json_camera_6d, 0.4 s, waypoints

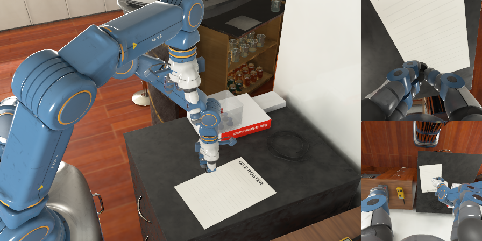R 9 -49 875, 4 78 62, -36 -57 74, 115, tips 0 -72 116, 15 70 117, -15 70 117. L 95 147 1253, 3 78 62, 18 61 -77, 2, tips 0 14 116, 16 -11 121, -16 -10 120. Camera 1019, -4 -78 -62
{"right": {"position": [0.009, -0.049, 0.875], "rotation": [-0.933, 0.250, -0.257, -0.357, -0.572, 0.738], "gripper": 0.115, "thumb": [0.000, -0.072, 0.116], "index": [0.015, 0.070, 0.117], "middle": [-0.015, 0.070, 0.117]}, "left": {"position": [0.095, 0.147, 1.253], "rotation": [0.982, -0.142, 0.123, 0.184, 0.608, -0.772], "gripper": 0.002, "thumb": [0.000, 0.014, 0.116], "index": [0.016, -0.011, 0.121], "middle": [-0.016, -0.010, 0.120]}}

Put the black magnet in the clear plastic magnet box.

{"right": {"position": [0.061, 0.024, 0.993], "rotation": [-0.996, -0.018, 0.092, 0.083, -0.628, 0.774], "gripper": 0.115, "thumb": [0.000, -0.072, 0.116], "index": [0.015, 0.070, 0.117], "middle": [-0.015, 0.070, 0.117]}, "left": {"position": [0.105, 0.011, 1.294], "rotation": [0.947, -0.313, 0.078, 0.264, 0.612, -0.746], "gripper": 0.000, "thumb": [0.000, 0.011, 0.114], "index": [0.013, -0.007, 0.119], "middle": [-0.013, -0.008, 0.119]}}
